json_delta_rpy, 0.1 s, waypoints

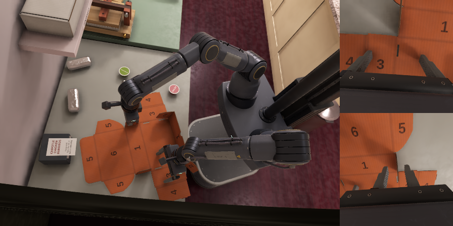R 650 -113 89, 3 0 -100, -1 -100 0, 36. L 557 109 22, 38 -1 -93, -1 -100 0, 110. Base. Camera 739 267 1027, -26 -35 -90, -94 29 15

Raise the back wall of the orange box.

{"right": {"position": {"x": 0.0, "y": -0.1, "z": -9.7}, "rotation": {"roll": 0.4, "pitch": -0.5, "yaw": -0.3}}, "left": {"position": {"x": 0.8, "y": 0.1, "z": -1.7}, "rotation": {"roll": -0.2, "pitch": 0.3, "yaw": -0.2}}, "base": {"forward": 0.3, "left": 0.3, "turn_left": 0.0}}
